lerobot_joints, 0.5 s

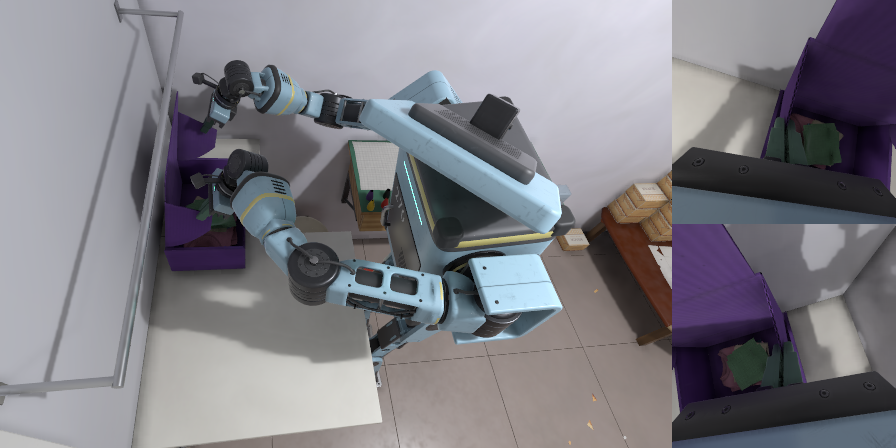R joints 52 42 -17 90 -138 91 16, 583 -426 275, 52 -3 -85, -7 -100 -1, 2. L joints 95 -11 -91 61 -128 80 81, 574 -114 273, 58 4 -81, 8 -100 0, 2. Torso joints 513. Base. Camera 419 498 1139, -18 -54 -82, -98 12 13
{"right_j1.pos": 52.2, "right_j2.pos": 41.9, "right_j3.pos": -17.3, "right_j4.pos": 89.9, "right_j5.pos": -138.2, "right_j6.pos": 90.6, "right_j7.pos": 16.1, "right_grip.pos": 2, "left_j1.pos": 95.1, "left_j2.pos": -10.8, "left_j3.pos": -91.2, "left_j4.pos": 61.2, "left_j5.pos": -128.1, "left_j6.pos": 80.4, "left_j7.pos": 80.6, "left_grip.pos": 2, "t1.pos": 512.9, "forward.pos": 0.0, "left.pos": 0.0, "turn_left.pos": 0.0}

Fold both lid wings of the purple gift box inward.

{"right_j1.pos": 40.9, "right_j2.pos": 45.1, "right_j3.pos": -12.7, "right_j4.pos": 99.6, "right_j5.pos": -139.5, "right_j6.pos": 82.4, "right_j7.pos": 19.7, "right_grip.pos": 4, "left_j1.pos": 93.8, "left_j2.pos": -8.7, "left_j3.pos": -95.6, "left_j4.pos": 70.9, "left_j5.pos": -136.1, "left_j6.pos": 81.3, "left_j7.pos": 90.7, "left_grip.pos": 4, "t1.pos": 512.9, "forward.pos": 0.1, "left.pos": -0.1, "turn_left.pos": 0.0}
